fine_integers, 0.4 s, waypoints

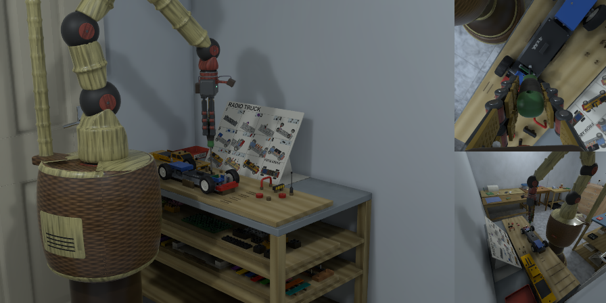R 388 -192 241, 0 0 -100, 94 34 0, 31. Camera -1469 -1260 697, 85 46 -25, 47 -88 -1
38814,-19217,24101,18058,25707,-70,3079

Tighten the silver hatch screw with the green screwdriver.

38863,-19105,22957,18057,25700,-80,47
